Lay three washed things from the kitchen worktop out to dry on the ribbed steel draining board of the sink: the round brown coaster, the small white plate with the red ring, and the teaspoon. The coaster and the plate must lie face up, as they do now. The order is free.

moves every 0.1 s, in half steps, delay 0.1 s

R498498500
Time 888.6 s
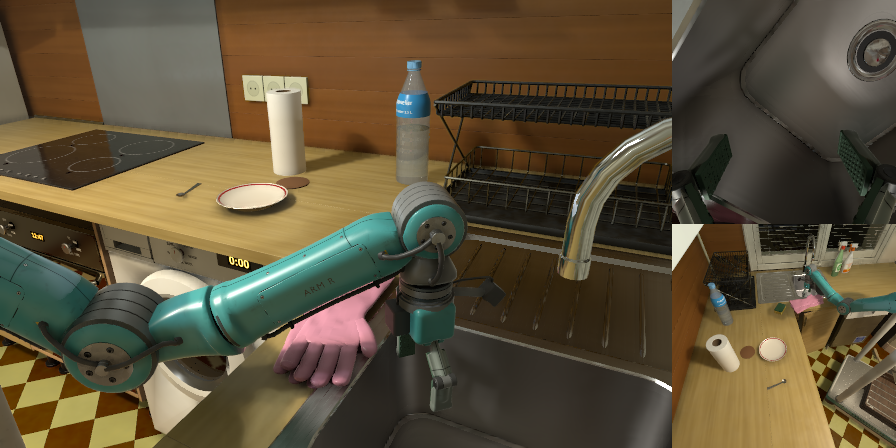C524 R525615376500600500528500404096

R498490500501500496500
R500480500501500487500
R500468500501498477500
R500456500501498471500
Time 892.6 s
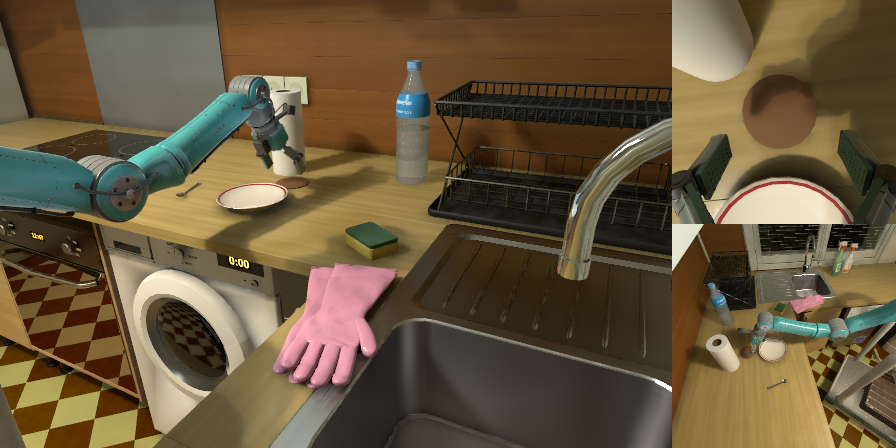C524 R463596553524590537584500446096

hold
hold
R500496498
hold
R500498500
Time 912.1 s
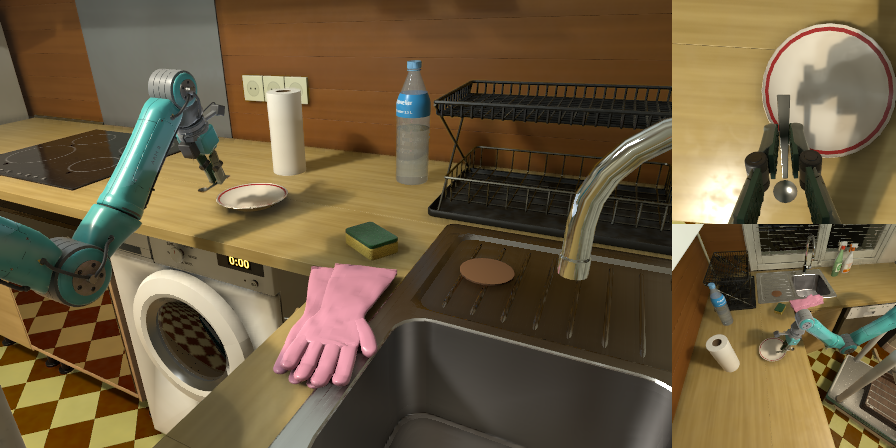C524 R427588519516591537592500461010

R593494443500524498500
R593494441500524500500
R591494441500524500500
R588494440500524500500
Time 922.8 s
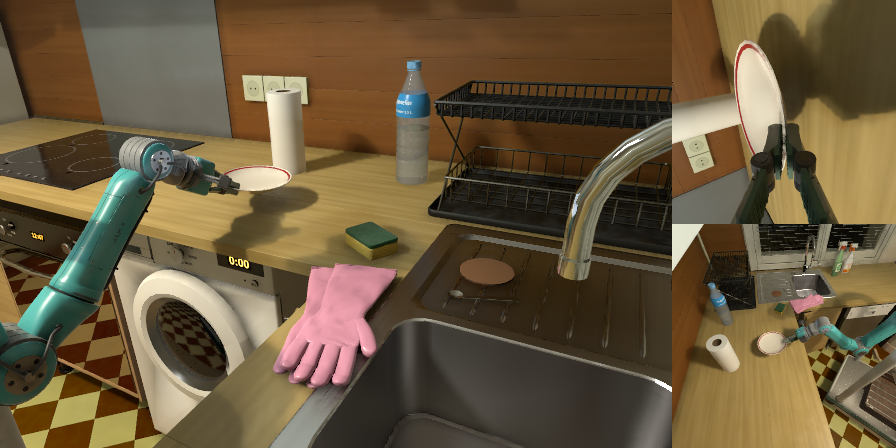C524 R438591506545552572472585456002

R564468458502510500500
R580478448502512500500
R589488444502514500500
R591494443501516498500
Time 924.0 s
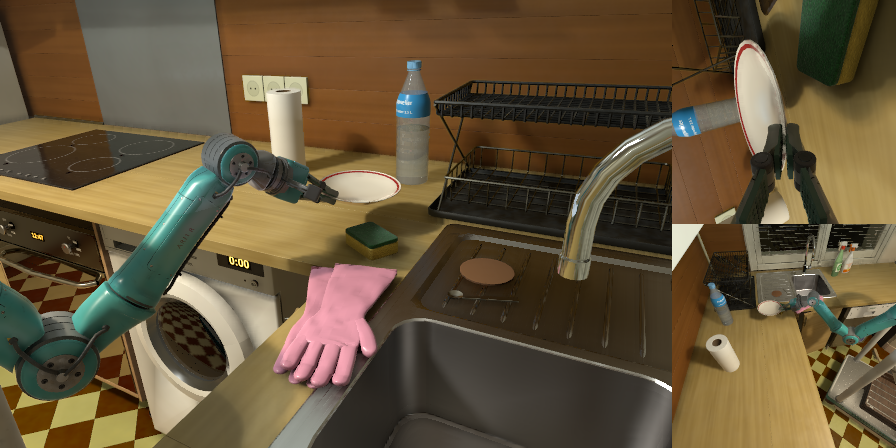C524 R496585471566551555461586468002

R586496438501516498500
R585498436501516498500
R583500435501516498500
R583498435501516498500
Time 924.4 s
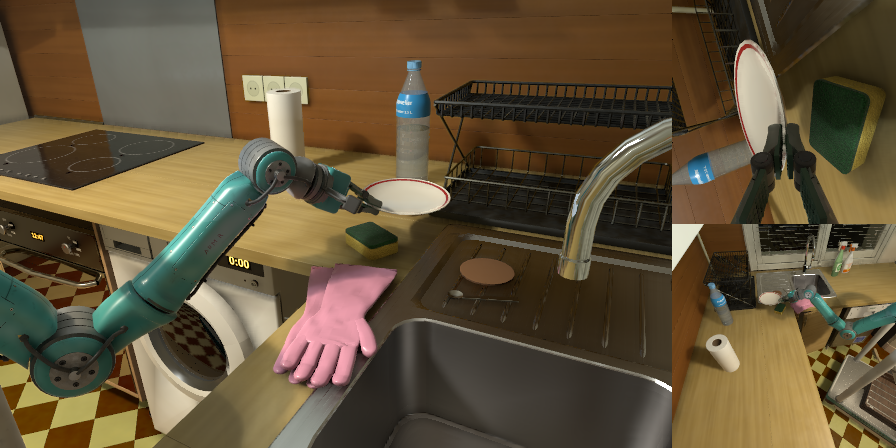C524 R514586459572551548458586472002

R583498433501516498500
R580500431500516498500
R578502432500516498500
R580500429501516498500
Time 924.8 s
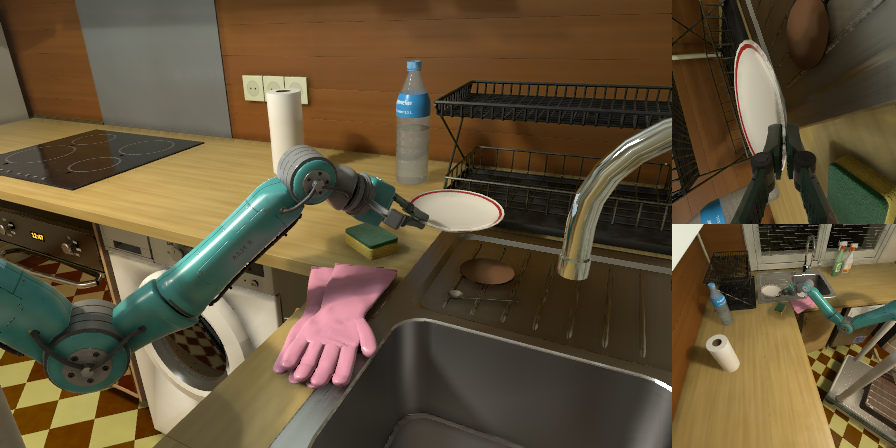C524 R535587442578551538454586478002

R577500428501516498500
R575502426500516498500
R575502426500516498500
R577502426501516498500
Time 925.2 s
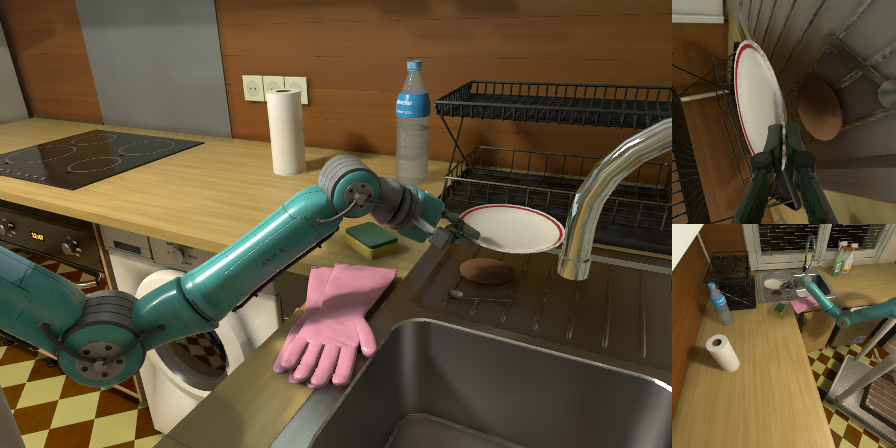C524 R551588428581550529452586483002

R575502428501516498500
R572512431500514498500
R567528435500512498500
R552542450501510498500
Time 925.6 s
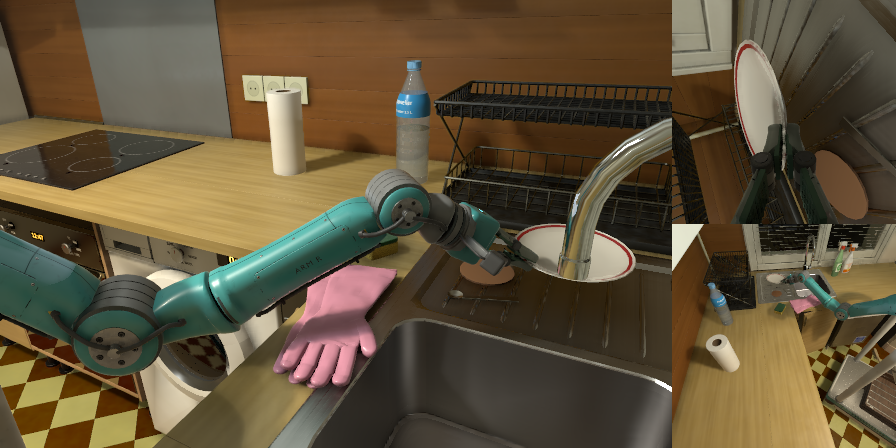C524 R570591410584550519451587490002

R532548470501506498500
R513544487500504498500
R503532495
R500518500
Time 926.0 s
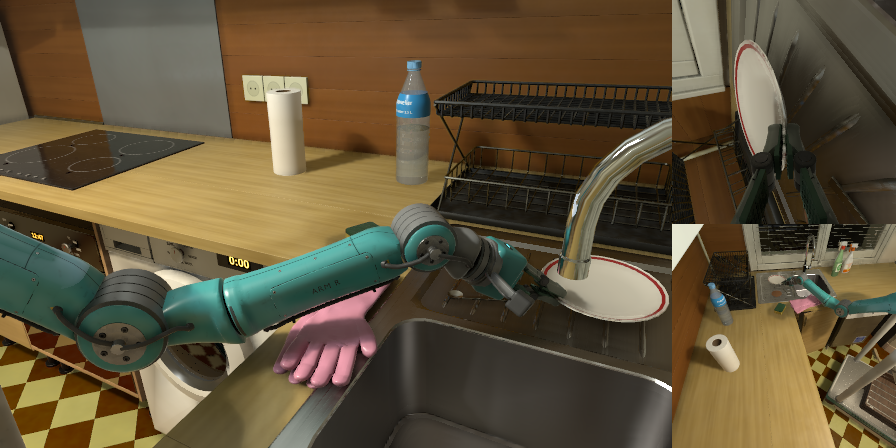C524 R577601403585550515451587492002

hold
R498498500500500500500
hold
hold
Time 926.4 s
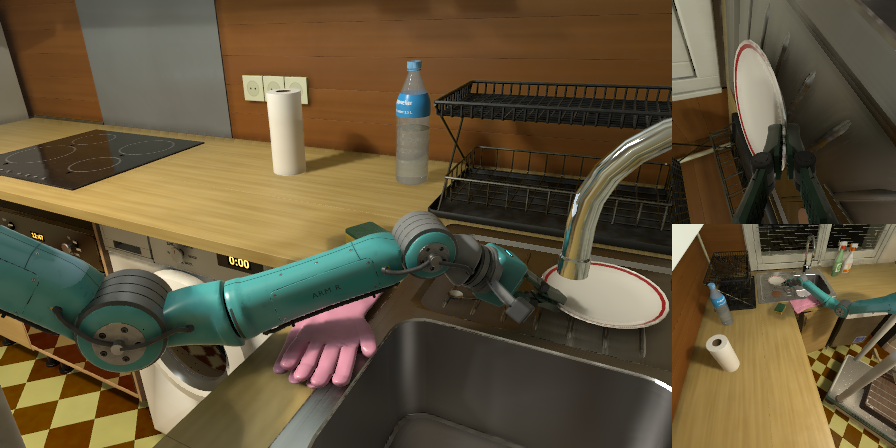C524 R577603403586550514451587492002

hold
R498498500500500500510
hold
hold
hold
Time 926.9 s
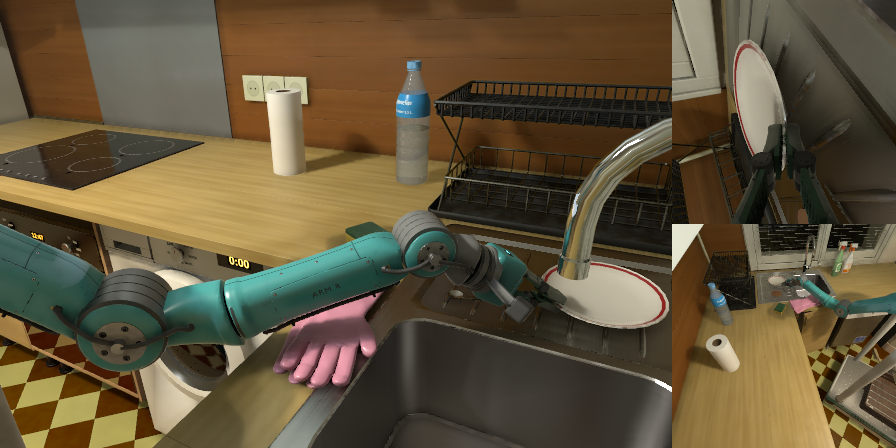C524 R577603403586550514451587492002

hold
hold
R496498499
R487496497
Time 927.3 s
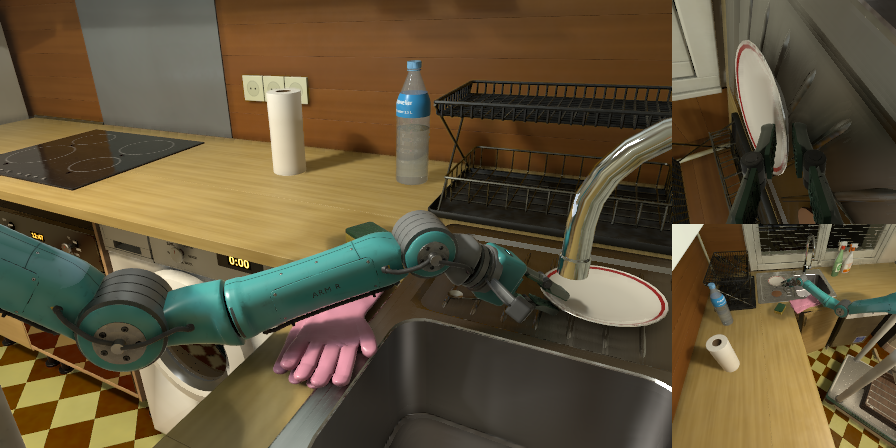C524 R577603403586550514451587492016

R476490495
R466482494
R459474493
R459462493
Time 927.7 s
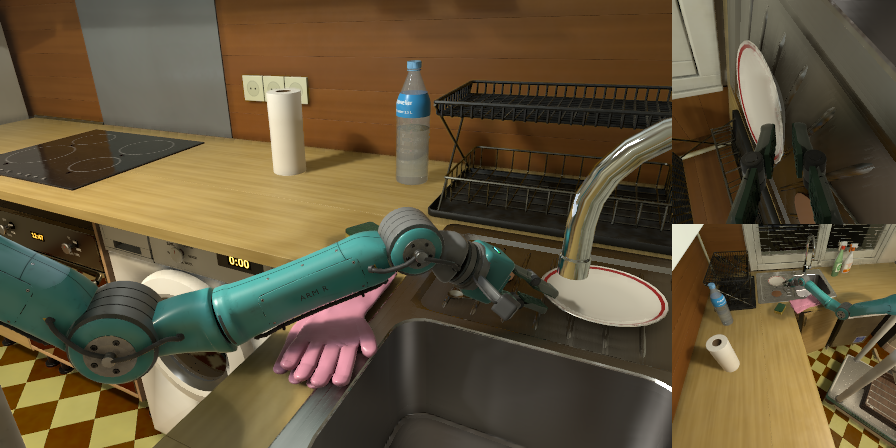C524 R571601402585550514451587492016

R463452492
R472456494
R481466496
R487480497
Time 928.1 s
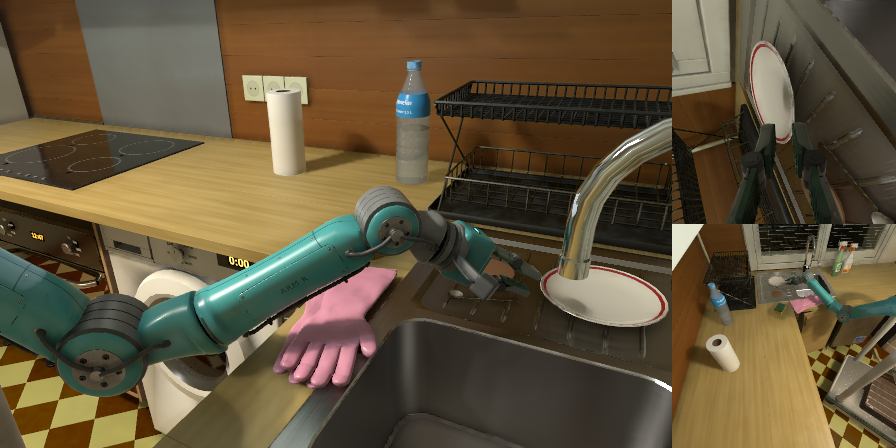C524 R564592401586550514451587492016

hold
hold
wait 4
R499496502
hold
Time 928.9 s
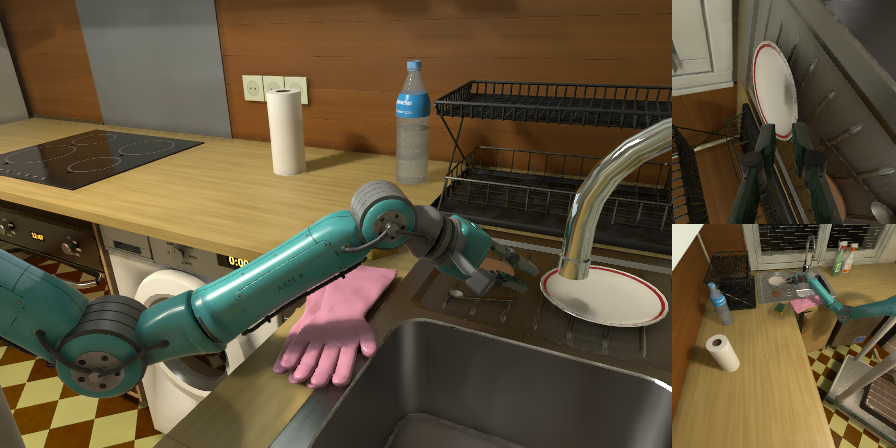C524 R563591401585550514451587492016

hold
R498498499
hold
R493488498500500500540
R483470498500500500540
R472450496500500500540
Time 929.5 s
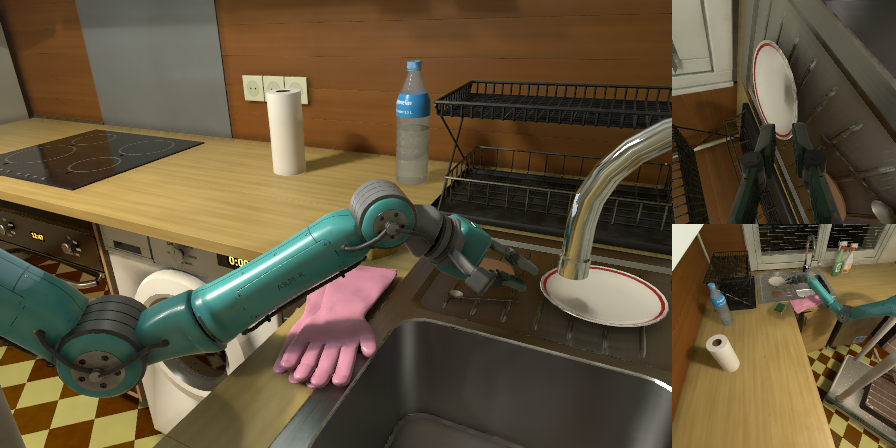C524 R563590401585550514451587492016

R463434492500500500540
R463434492500500500540
R470444495500500500540
R481462496500500500540
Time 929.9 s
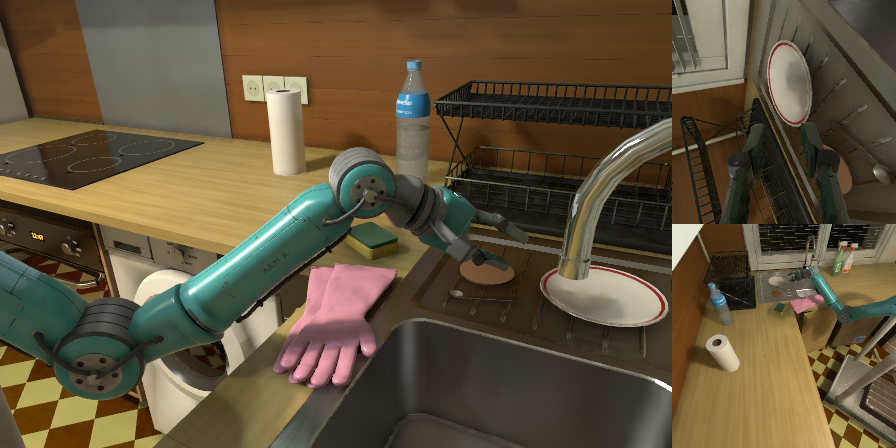C524 R557579400586550514451587492033

R491482498500500500540
hold
hold
hold
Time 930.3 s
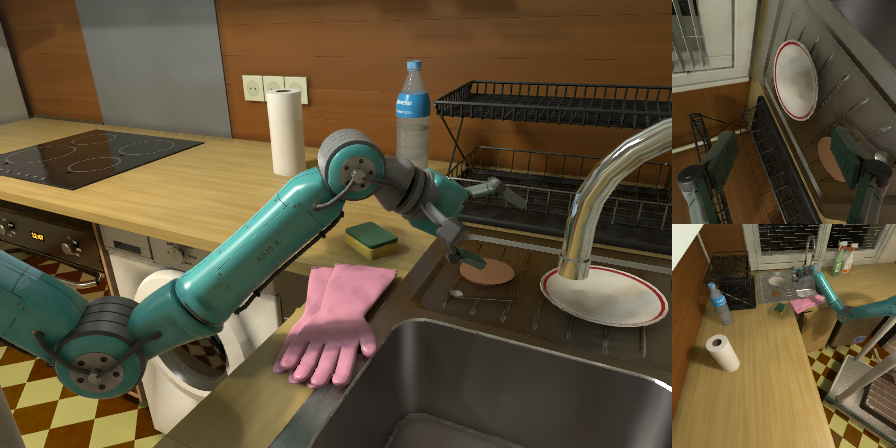C524 R554573400585550514451587492094

hold
hold
hold
hold
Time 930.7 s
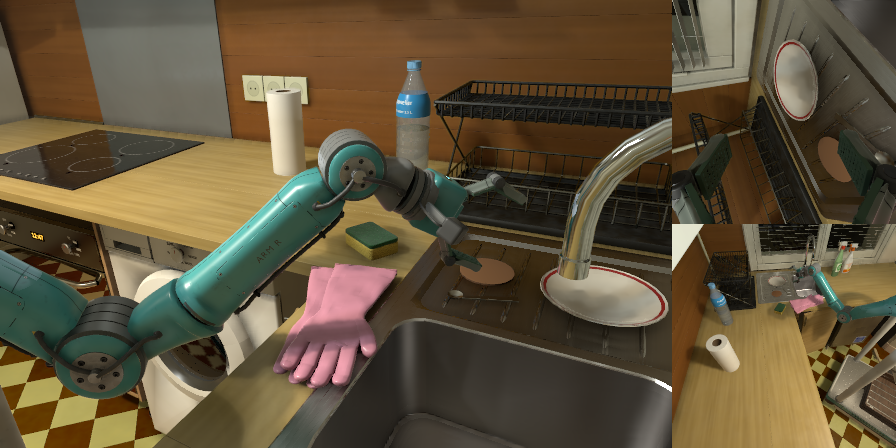C524 R554573400585550514451587492096

hold
hold
hold
hold
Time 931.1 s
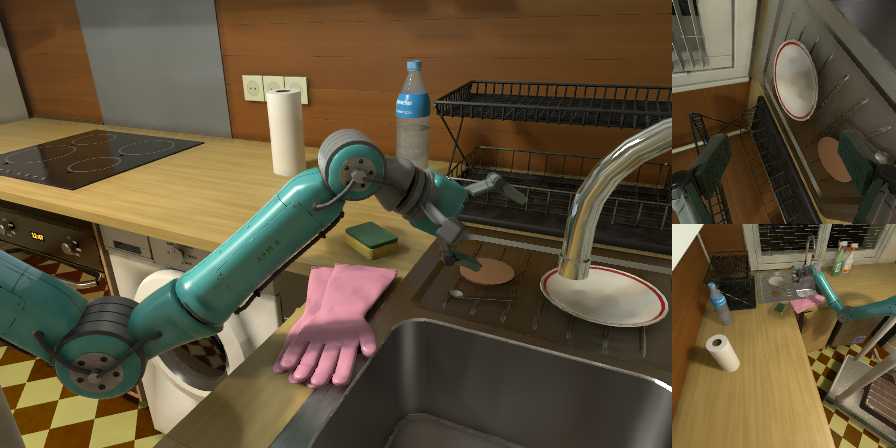C524 R554573400585550514451587492096

done
